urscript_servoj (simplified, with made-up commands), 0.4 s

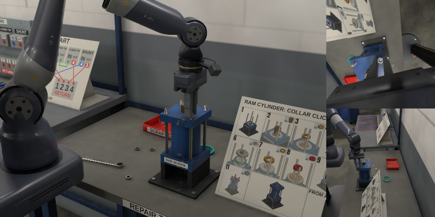R joints 47 30 86 0 64 -141, 364 -324 253, 0 0 -100, -100 -7 0, 16. Torso joints 561. Base. Camera -528 -850 665, 77 53 -36, 57 -82 -2
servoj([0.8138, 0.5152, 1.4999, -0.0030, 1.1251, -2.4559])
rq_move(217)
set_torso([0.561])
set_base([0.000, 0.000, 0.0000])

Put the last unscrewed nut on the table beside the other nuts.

servoj([0.8029, 0.4797, 1.4745, -0.0011, 1.1864, -2.3799])
rq_move(227)
set_base([0.000, 0.000, 0.0001])
